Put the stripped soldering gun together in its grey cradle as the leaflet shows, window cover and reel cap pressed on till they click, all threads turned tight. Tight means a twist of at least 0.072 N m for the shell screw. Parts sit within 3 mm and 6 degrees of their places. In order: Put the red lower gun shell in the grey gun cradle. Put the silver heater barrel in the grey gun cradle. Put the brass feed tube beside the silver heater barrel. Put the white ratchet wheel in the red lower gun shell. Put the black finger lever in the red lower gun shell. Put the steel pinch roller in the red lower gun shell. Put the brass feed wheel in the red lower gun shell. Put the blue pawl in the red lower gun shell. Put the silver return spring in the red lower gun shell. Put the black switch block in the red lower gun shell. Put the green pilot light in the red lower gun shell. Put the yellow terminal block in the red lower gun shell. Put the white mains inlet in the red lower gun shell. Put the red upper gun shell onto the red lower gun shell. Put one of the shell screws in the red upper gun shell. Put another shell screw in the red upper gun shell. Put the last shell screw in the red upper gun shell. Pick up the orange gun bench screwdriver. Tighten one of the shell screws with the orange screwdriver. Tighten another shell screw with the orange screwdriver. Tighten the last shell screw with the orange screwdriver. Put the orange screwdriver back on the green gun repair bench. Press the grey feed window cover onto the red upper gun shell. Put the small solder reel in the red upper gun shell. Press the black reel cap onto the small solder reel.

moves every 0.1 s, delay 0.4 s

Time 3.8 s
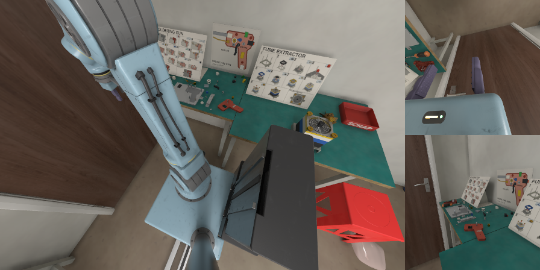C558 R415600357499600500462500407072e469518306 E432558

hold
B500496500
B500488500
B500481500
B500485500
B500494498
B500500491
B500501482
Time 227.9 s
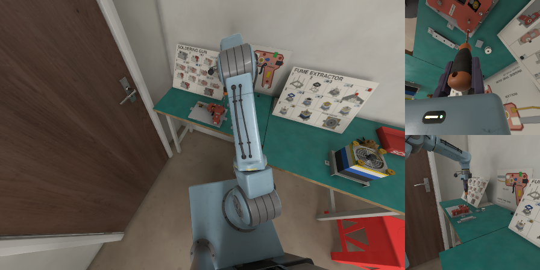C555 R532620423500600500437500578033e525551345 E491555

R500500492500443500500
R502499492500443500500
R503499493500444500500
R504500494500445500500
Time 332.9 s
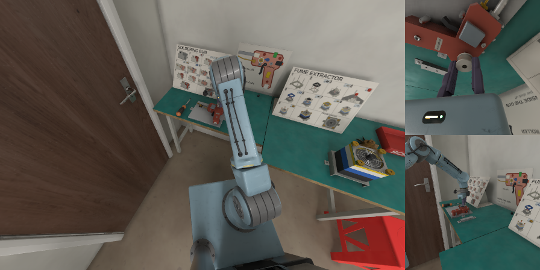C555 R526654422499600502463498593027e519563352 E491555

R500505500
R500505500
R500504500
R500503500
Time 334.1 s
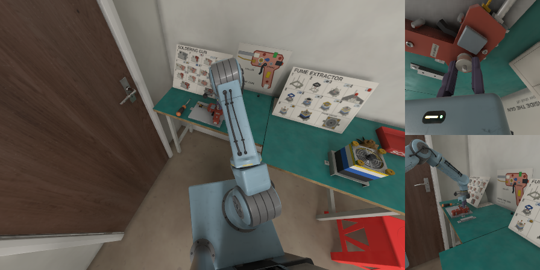C555 R526659422499600502463498593034e519565353 E491555

R500495501
R500489501
R501484501500499500500
R507483503500492498500
R514488506501484496500
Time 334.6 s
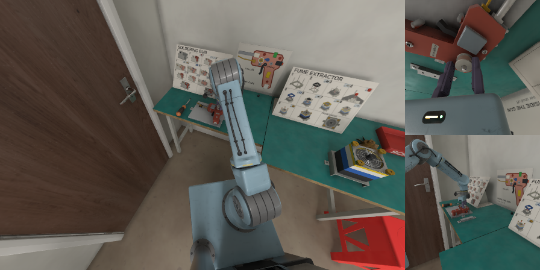C555 R526658422499600502463498593034e519565353 E491555

R522496510502475494500
R527501513503469493491
R529503513502467492500
R529503513502467491500
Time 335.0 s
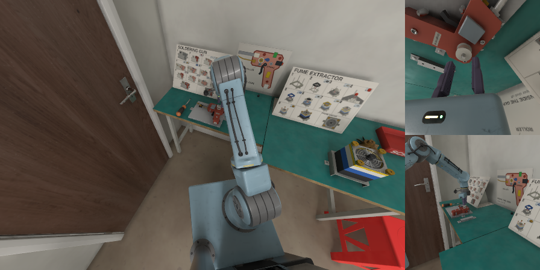C555 R529652424502600503453498588034e521562352 E491555

R529503513501467491500
R530503513500466490500
R529503513499467490500
R529503513499468489500
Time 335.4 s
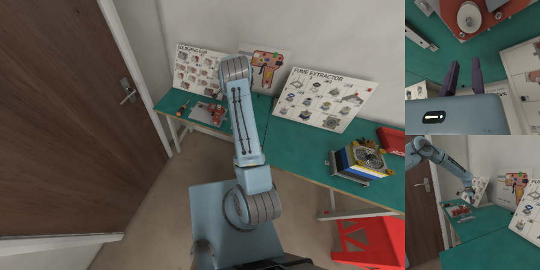C555 R541653429511599509417504556025e528564354 E491555

R529503513498468488500
R529503513497468488500
R529502513496469488500
R529502513496469487500
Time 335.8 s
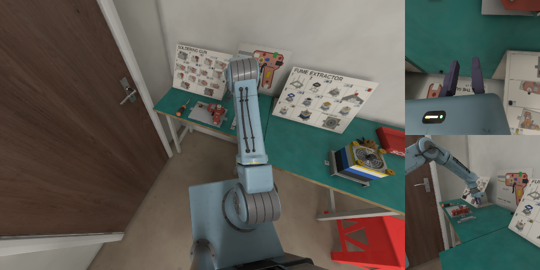C555 R554654435520597516402519510025e535566357 E491555

R529503513495469486500
R529503512494469486500
R529502513493469485500
R529502513493470484500
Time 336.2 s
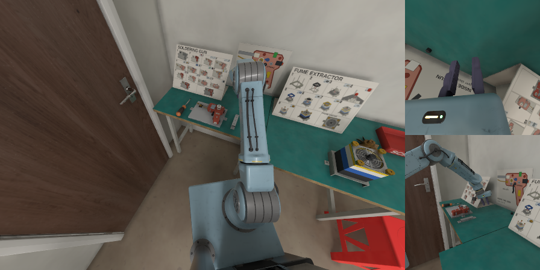C555 R567655441529593522415536462025e542570359 E491555

R529503513492471484500
R529503512491471484500
R529503513491471483500
R529502513490472483500
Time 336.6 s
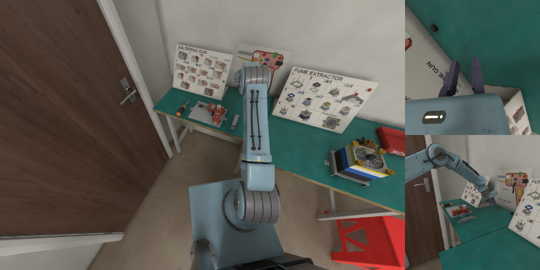C555 R580656446539588529451546426025e548575361 E491555

R529502513489473483500
R527502512490476483500
R516501507494485490500
hold
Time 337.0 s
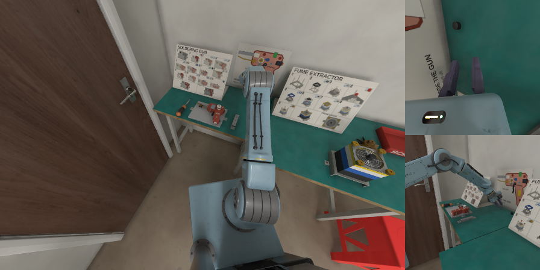C555 R592657452546582534498540408025e554581363 E491555

R500499500
hold
hold
R502500501499498498500
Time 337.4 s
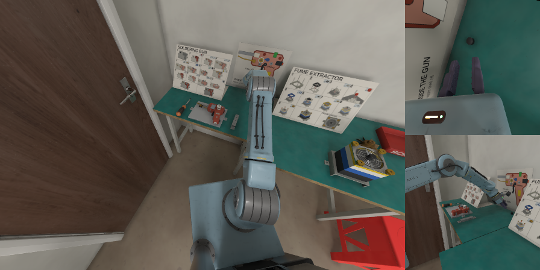C555 R600658455550578538525528408025e558585364 E491555

R512501506495489491500
R523502510490480485500
R528505511488477483500
R523505510490480485500
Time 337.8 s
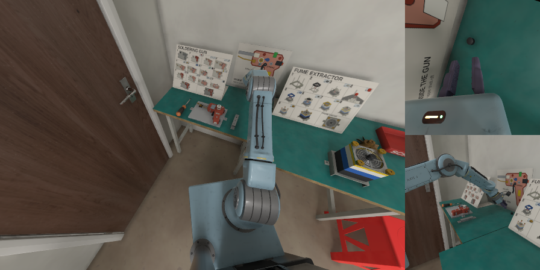C555 R600658455551577538527528408025e558585364 E491555

R514507507494488490500
R505508503498495496500
hold
R500502499
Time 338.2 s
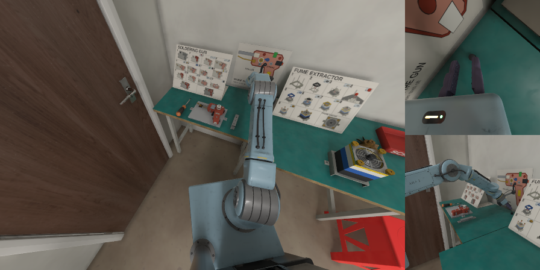C555 R610659460556571542557504418025e563593365 E491555

hold
hold
hold
hold
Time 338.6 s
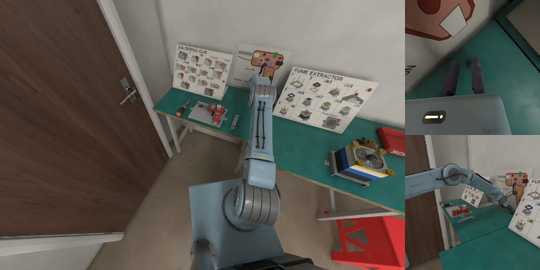C555 R611661460557570544560501420025e563595365 E491555

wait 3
R500507501
R500513501
R500515500
R500512500
R499508501
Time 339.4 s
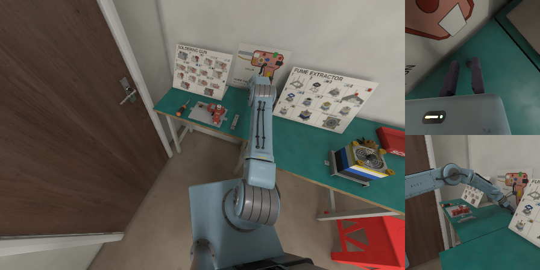C555 R611662461557570544560501420025e563596366 E491555

R498506502
R498503502
hold
hold
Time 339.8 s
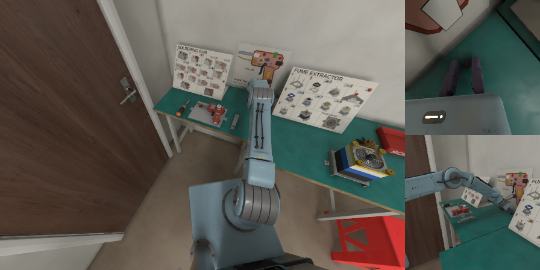C555 R611668461557570543560501420025e563600366 E491555

R500500500500501500475
hold
hold
hold
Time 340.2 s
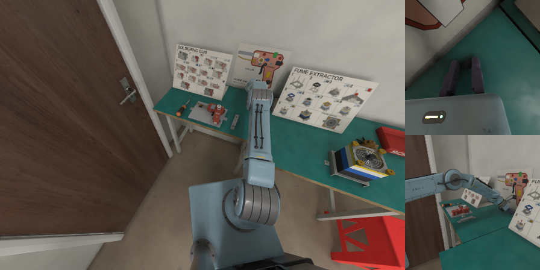C555 R610669461557570544560501420025e563601367 E491555

hold
hold
hold
hold
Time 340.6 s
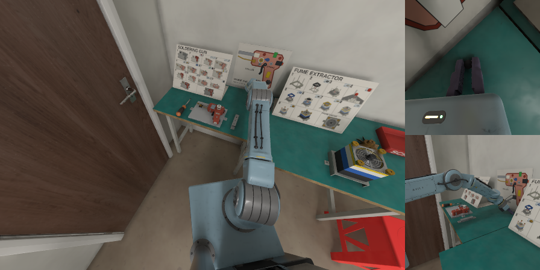C555 R610669461557570543560501420015e563602367 E491555

R494488497
R486477493
R470477485
R457487477
R448490473
R448490472
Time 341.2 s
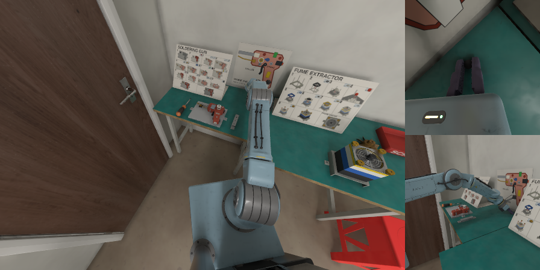C555 R609665460557570543560501420014e560595366 E491555

R448491472
R447490472
R447490472
R446490471
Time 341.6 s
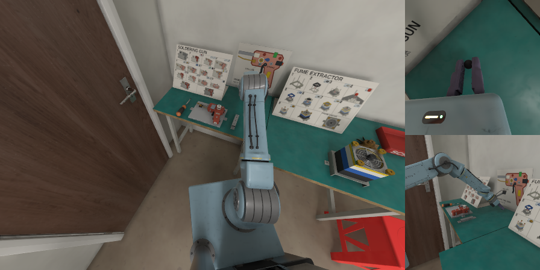C555 R590659451557570544560501420014e542578362 E491555

R447490471
R448490472
R447491472
R448491473
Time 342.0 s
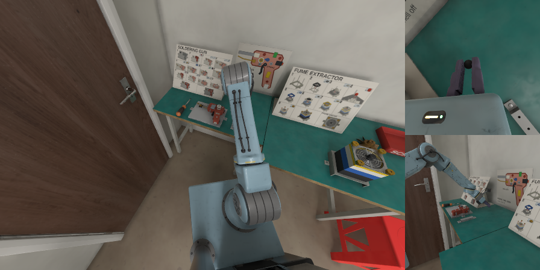C555 R567655438556570544560502420014e522566355 E491555

R451493475
R458496478
R474502486
R490507495
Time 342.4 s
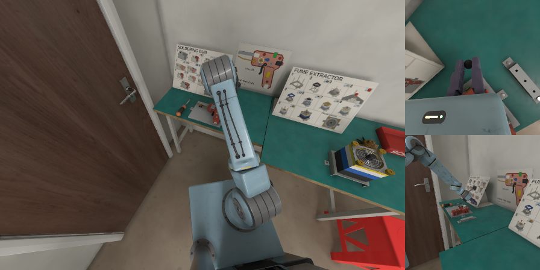C555 R545651426556570543560502420014e507559345 E491555

R499507500
R500503501
R500501500
hold
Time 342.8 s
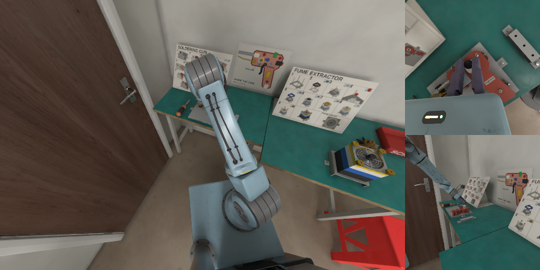C555 R530650418557570543559501420014e500557340 E491555

hold
hold
hold
hold
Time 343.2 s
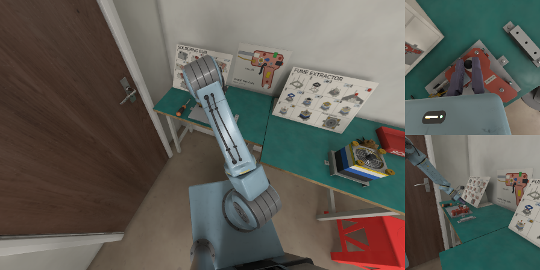C555 R530652418557570543559501420014e500558341 E491555

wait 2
R500501500
R500502499
R500503499
R500503500
R500503500
R500503500
R500504500
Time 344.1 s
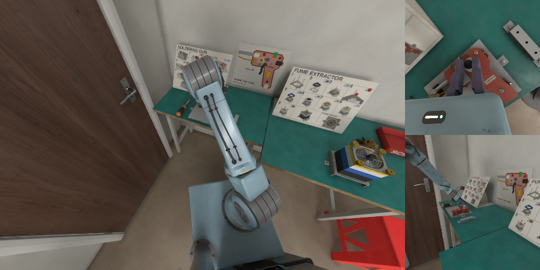C555 R530652418557570543560501420014e500558341 E491555

R500504500
hold
hold
R500502500
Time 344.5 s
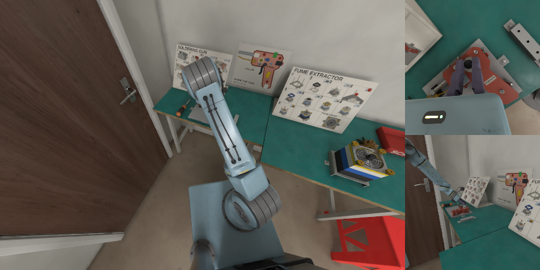C555 R530654418557570543559501420014e499559341 E491555

R500504500
R500505500
R500507500
R500508500
R500508500
hold
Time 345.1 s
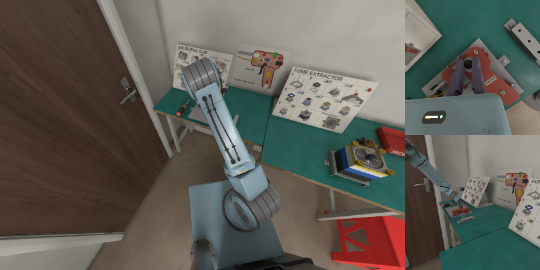C555 R530654418557570543559502420014e499560342 E491555

hold
hold
R500505500
R500503500
R500501500
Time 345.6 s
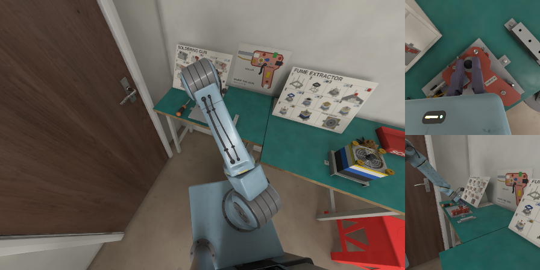C555 R530655419557570544559502420014e498560342 E491555

R500500500
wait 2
R500500500499501500510
R500500500499501500505
R500500500500500500500
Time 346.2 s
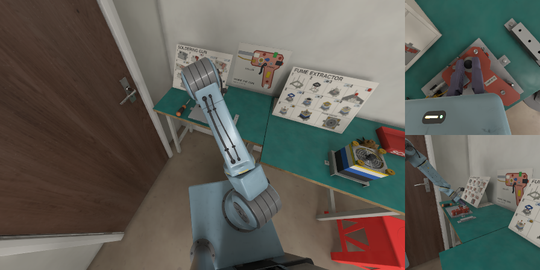C555 R530654418557570543559501420014e499560342 E491555

hold
R500499500
R500498499
R501494499
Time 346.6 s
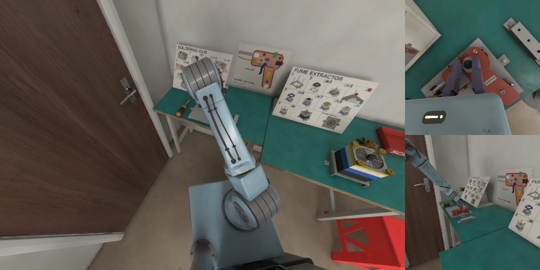C555 R530654418557571542559501419020e499560342 E491555

R501487500
R500483499498500503500
R499483496495500507500
R499484494491500513530
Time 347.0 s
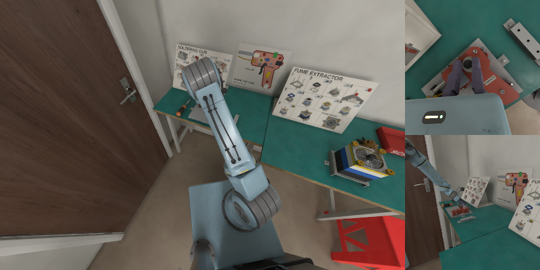C555 R530653418557570542559501419020e499559341 E491555

R498487491486500519500
R498489488483501523500
R497489487481500525500
R496489488482500524500
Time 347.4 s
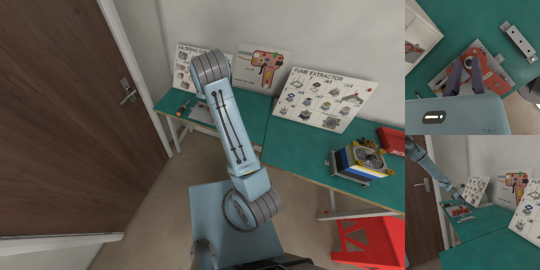C555 R530646416549579537559501419022e510551339 E491555

R496490489484500522500
R496491491487500518500
R498495494492500512500
R499498497496501506500
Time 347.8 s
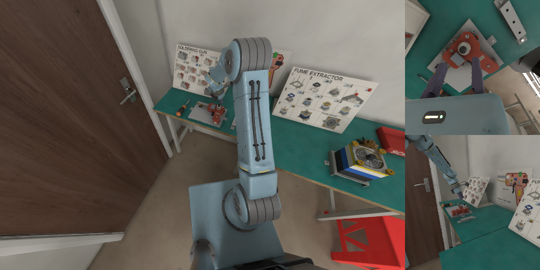C555 R528641411519597514559500419050e534545340 E491555

R499500499498501502500
R499501500499500501500
R501501500
hold
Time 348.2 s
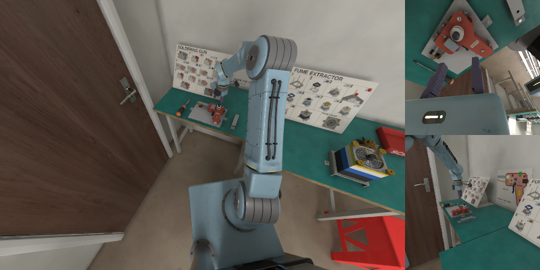C555 R527639408501600502559501419050e544545341 E491555

hold
hold
hold
hold
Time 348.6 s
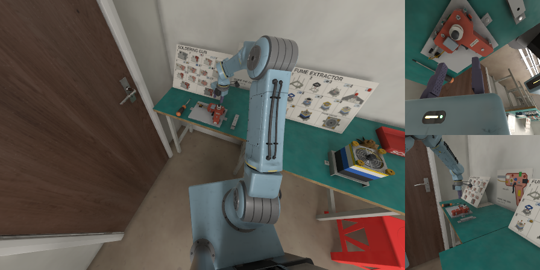C555 R527639408500600501559501419050e545546341 E491555

hold
hold
hold
hold
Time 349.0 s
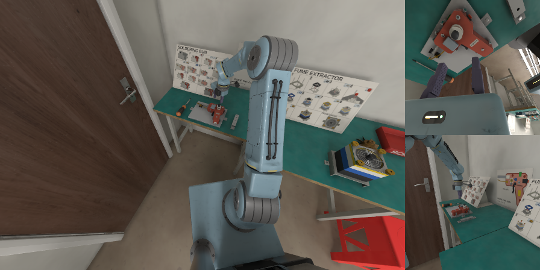C555 R527639408500600501559501419050e545546341 E491555

hold
hold
hold
hold
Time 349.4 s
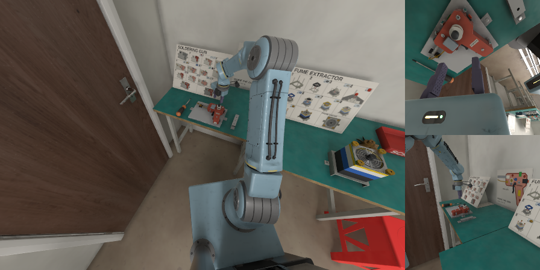C555 R527639408500600501559501419050e545546341 E491555

done
